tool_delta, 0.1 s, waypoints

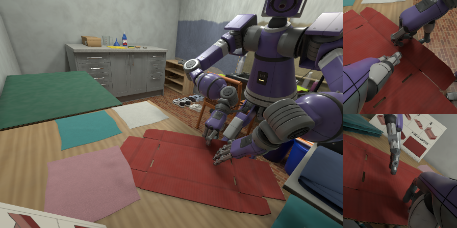R 199 397 519, -12 98 -17, -59 -21 -78, 29, tips 16 16 107, 16 78 107, 6 44 74, -10 40 66. L 280 349 375, 50 86 10, 78 -39 -49, 29, tips 56 -104 74, 27 -144 97, 5 -154 102, -18 -145 98. Base. Camera 406, 4 46 89, 100 -8 0

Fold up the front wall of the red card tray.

R500500500500500500499t500500500i500500500m500500500r500500500 L500501507500503500501t501501500i500502501m500500500r500500499 B500500500
